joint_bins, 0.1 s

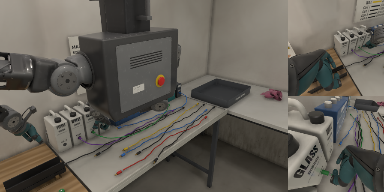R joints 18 16 -55 92 -5 -95 154, 470 -89 76, 42 28 -86, -2 -95 -31, 11, tips 17 29 107, 17 65 108, 6 44 73, -10 40 65. L joints 1 111 -46 140 42 -12 79, 300 286 256, -20 -41 -89, -98 10 17, 10, tips 17 -29 106, 18 -65 108, 7 -44 74, -10 -40 66. Torso joints 546. Base. Camera -588 479 789, 68 -62 -39, -69 -73 -3

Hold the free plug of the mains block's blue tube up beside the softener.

127 139 127 135 128 132 118 29 128 128 128 128 128 128 128 128 128 128 128 128 128 128 128 128 128 128 128 26 128 128 128 128 128 128 128 128 128 128 128 128 128 128 128 128
